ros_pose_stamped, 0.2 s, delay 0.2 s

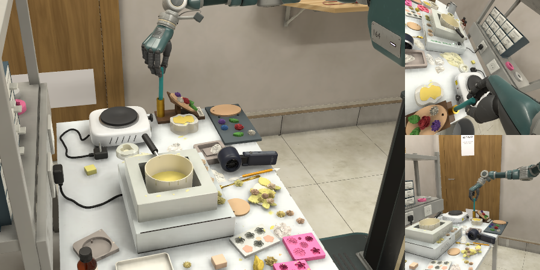R 631 -359 172, 0 0 -100, 71 70 0, 8, tips 15 35 124, 24 61 125, 6 54 125, -10 40 66, -21 39 59. Base. Camera 896 1092 831, -23 -82 -52, -97 26 2
pose: {position: {x: 0.6312, y: -0.3594, z: 0.1722}, orientation: {x: 0.387, y: 0.922, z: 0.001, w: 0.001}}
gripper: {position: 0.0075}
thumb: {thumb_x: 0.0152, thumb_y: 0.0350, thumb_z: 0.1244}
index: {index_x: 0.0236, index_y: 0.0612, index_z: 0.1251}
middle: {middle_x: 0.0059, middle_y: 0.0539, middle_z: 0.1252}
ring: {ring_x: -0.0100, ring_y: 0.0399, ring_z: 0.0661}
little: {little_x: -0.0210, little_y: 0.0392, little_z: 0.0593}
base: {forward: 0.0000, left: 0.0000, turn_left: 0.000}

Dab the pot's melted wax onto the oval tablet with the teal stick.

pose: {position: {x: 0.6311, y: -0.3593, z: 0.1721}, orientation: {x: 0.387, y: 0.922, z: 0.001, w: 0.000}}
gripper: {position: 0.0000}
thumb: {thumb_x: 0.0159, thumb_y: 0.0460, thumb_z: 0.1217}
index: {index_x: 0.0225, index_y: 0.0549, index_z: 0.1242}
middle: {middle_x: 0.0059, middle_y: 0.0532, middle_z: 0.1234}
ring: {ring_x: -0.0100, ring_y: 0.0399, ring_z: 0.0611}
little: {little_x: -0.0201, little_y: 0.0392, little_z: 0.0560}
base: {forward: -0.0002, left: -0.0001, turn_left: 0.000}
